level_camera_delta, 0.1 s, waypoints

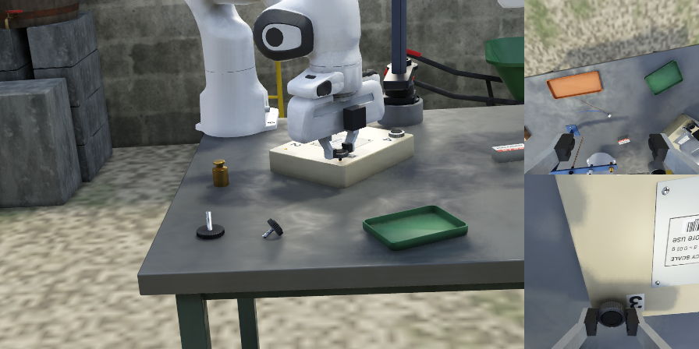R 102 440 1373, 0 100 0, 78 0 63, 29. L 394 204 1065, 0 100 0, -97 0 25, 80. Camera 504, -2 33 94, 100 8 0

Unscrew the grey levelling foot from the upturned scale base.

R501500499500462500508
